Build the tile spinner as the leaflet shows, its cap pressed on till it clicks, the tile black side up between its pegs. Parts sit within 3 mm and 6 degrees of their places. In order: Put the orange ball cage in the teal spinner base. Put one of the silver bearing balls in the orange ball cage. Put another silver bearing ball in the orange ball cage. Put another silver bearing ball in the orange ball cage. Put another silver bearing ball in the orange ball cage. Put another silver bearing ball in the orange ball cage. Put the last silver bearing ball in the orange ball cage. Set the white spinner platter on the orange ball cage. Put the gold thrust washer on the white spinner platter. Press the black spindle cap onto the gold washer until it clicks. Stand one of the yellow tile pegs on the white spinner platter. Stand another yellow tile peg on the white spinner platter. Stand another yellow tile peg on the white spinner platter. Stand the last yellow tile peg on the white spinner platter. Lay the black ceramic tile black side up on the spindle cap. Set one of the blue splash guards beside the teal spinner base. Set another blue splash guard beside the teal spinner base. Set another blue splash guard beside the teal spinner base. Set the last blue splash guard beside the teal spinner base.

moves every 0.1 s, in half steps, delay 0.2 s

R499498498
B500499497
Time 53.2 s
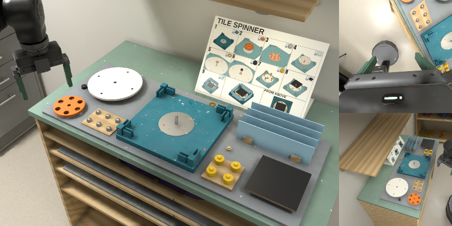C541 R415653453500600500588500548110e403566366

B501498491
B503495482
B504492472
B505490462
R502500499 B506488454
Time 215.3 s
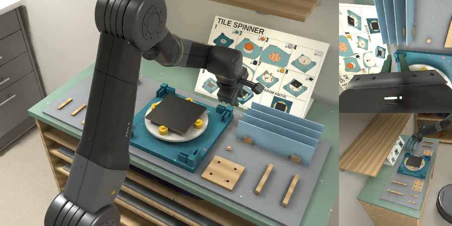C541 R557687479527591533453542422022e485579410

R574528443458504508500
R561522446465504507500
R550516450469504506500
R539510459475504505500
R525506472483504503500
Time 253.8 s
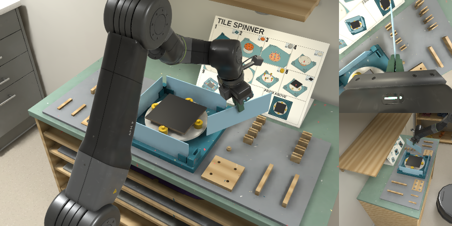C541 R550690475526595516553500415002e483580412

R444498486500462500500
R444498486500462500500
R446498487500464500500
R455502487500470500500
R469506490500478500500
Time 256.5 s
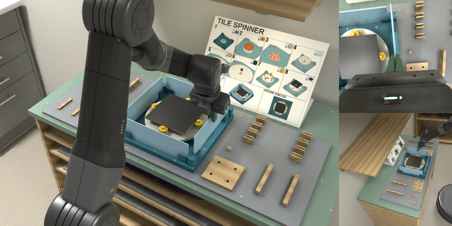C541 R531696471517595526585500447002e477575407

hold
R499510498
R499520498
R499522498
R499518498500500500520
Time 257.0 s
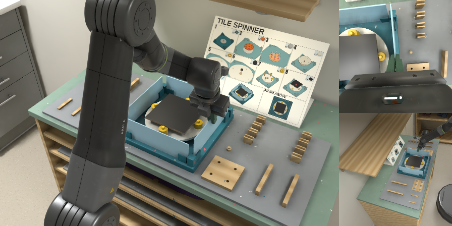C541 R531699471517595526585500447002e477576409

R498510497
hold
hold
R500500500
hold
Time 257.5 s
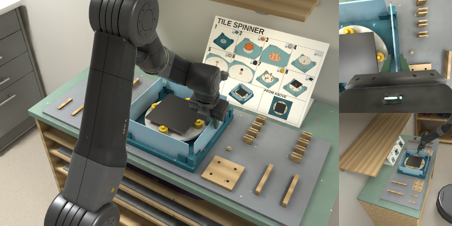C541 R531701471516595526585500447022e478577410

hold
hold
R499480498
R500458496
R507434489498500501500
R521424476497500502500
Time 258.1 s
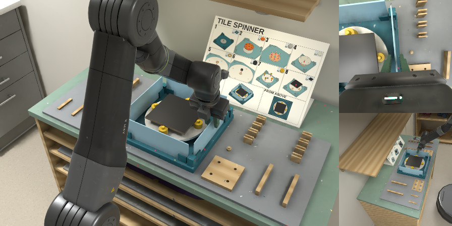C541 R532697471516595526585500447022e477576408

R544446456493500504500
R563476438489500509500
R573496430487500510500
R574500429486500508500
R573500427486500508500
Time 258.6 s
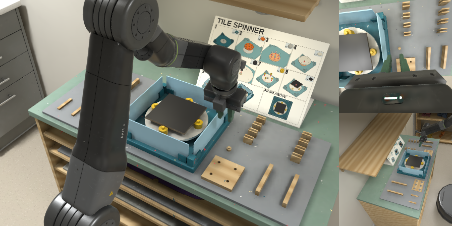C541 R544687459511598519585501447022e481573400

R573498427486500508500
R573498427486500508500
R572498428485500506500
R569500432487500505500
R562500439490502506500
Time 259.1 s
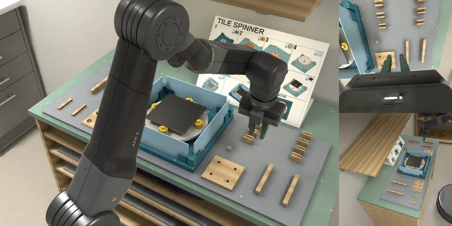C541 R564687440503600507585501448022e493578398

R545498453491502505500
R525498472494500501500
R509498488
hold
R497498499500500500500
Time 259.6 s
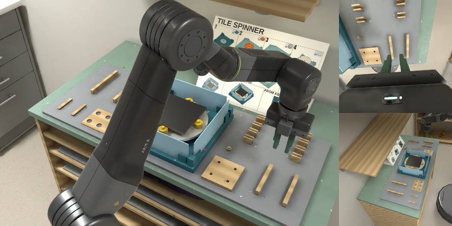C541 R575687429500600500585500447022e501581397

R497498499
hold
hold
hold
hold
R497498502
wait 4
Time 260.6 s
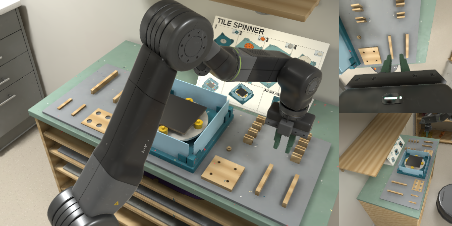C541 R575687430500600500585500447022e501581398

hold
hold
hold
hold
hold
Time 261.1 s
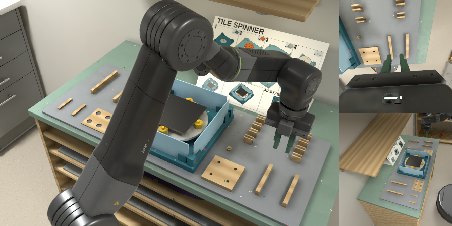C541 R575687430500600500585500447022e501581398

hold
hold
hold
hold
hold
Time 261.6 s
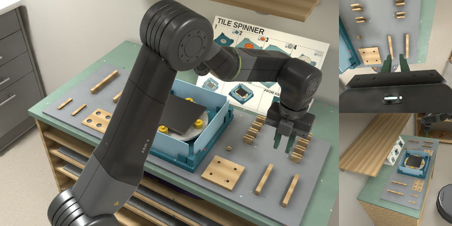C541 R575687430500600500585500447022e501581398

done
